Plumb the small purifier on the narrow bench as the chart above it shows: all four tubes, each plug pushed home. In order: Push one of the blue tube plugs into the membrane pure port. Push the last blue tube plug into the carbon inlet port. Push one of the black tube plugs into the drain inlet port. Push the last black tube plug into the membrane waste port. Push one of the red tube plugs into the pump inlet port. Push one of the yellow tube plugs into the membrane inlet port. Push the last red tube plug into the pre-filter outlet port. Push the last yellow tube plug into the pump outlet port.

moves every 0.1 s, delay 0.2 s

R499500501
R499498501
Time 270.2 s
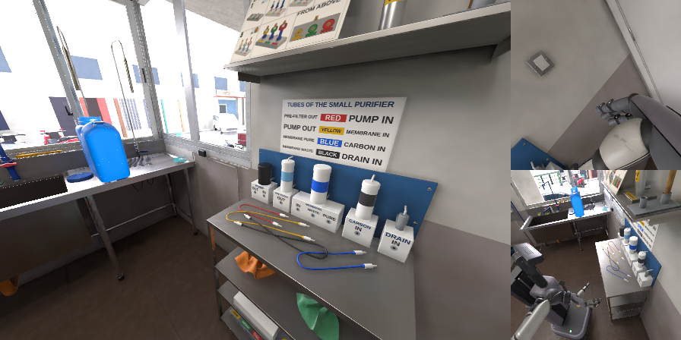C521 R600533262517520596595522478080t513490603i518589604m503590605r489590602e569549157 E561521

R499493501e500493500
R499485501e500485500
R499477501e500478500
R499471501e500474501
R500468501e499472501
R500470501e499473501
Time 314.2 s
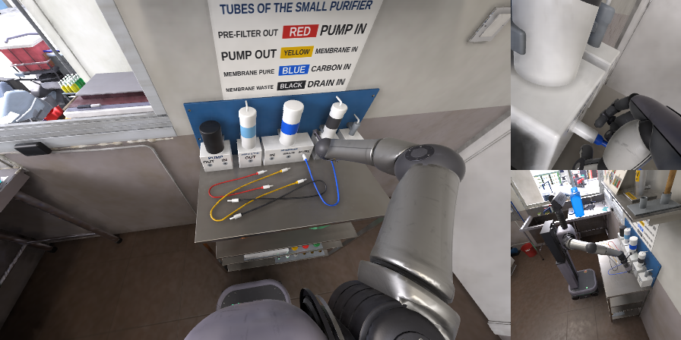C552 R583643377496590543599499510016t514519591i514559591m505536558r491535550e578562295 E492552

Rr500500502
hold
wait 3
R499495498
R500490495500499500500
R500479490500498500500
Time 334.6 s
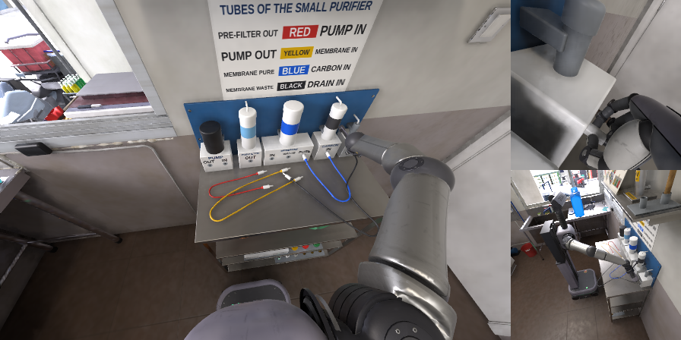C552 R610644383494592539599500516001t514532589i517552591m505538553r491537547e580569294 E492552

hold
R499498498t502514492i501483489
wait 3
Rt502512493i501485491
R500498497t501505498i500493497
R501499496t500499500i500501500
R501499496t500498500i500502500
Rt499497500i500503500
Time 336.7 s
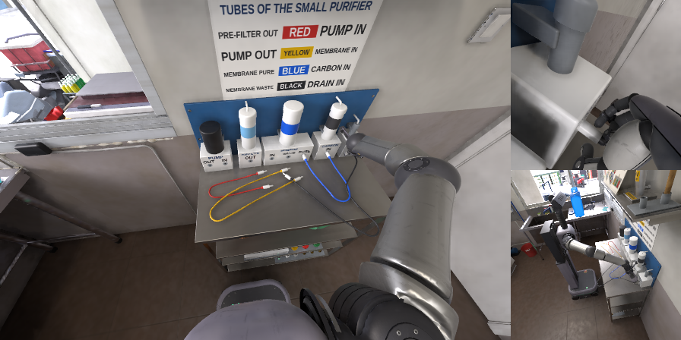C552 R610643382494592538599500517014t514520591i514558592m505537562r492534555e581569294 E492552

Rm500501502
R500495497
R500488495
R501476490500499500500
R499466484500498500500m500499499
R486464478500495500500
R468469472499492499500
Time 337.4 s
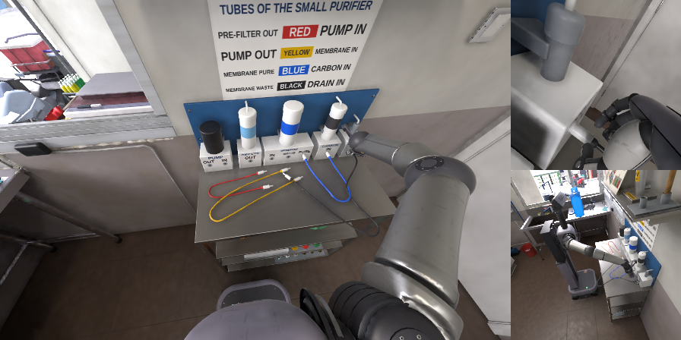C552 R610639380494592538599500517015t514520591i514558592m505537563r492534556e583566292 E492552

R451480471499488499500
R441490472499487499500
R438498474499486500500
R437501474498486500500
R437501475498486500500e503496494
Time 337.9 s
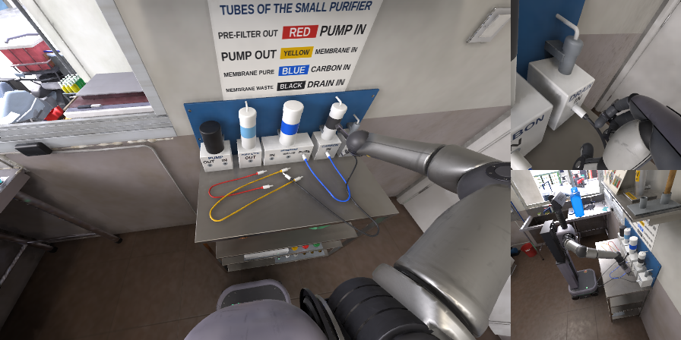C552 R591629367489593536594499533014t514520591i514558592m505536562r492534556e593555279 E492552

R437501475499486500500
R437502475499486501500
R437503475500486501500
R437507477500486501500
R438512479500486501500
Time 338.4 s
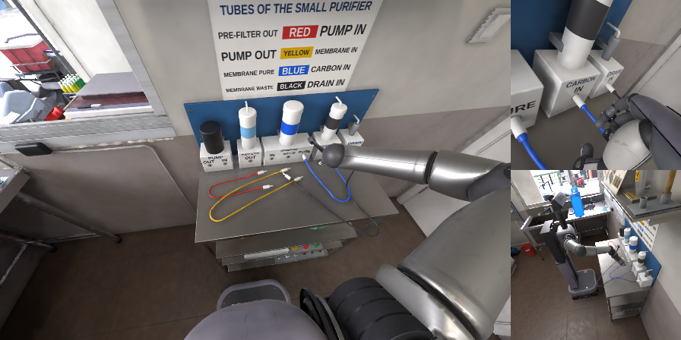C552 R566630358482593532586499550014t514520591i514558592m505536562r492534556e593554278 E492552

R444519485500488501500
R454526492500490500500
R468526498500493500500
R481522501500495500500
R492513501
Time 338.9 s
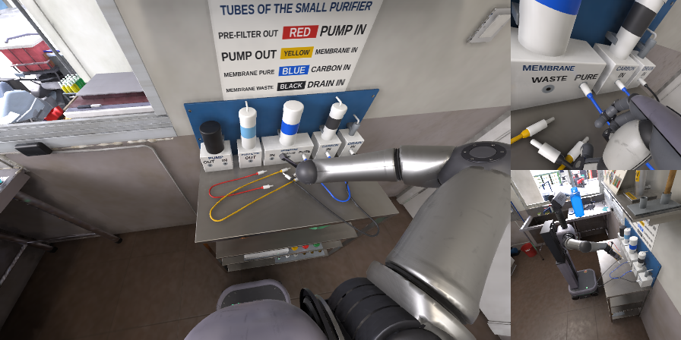C552 R542637351476593528576499565014t514520591i514558592m505536562r492534556e585552286 E492552

hold
hold
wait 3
R499499501
hold
hold
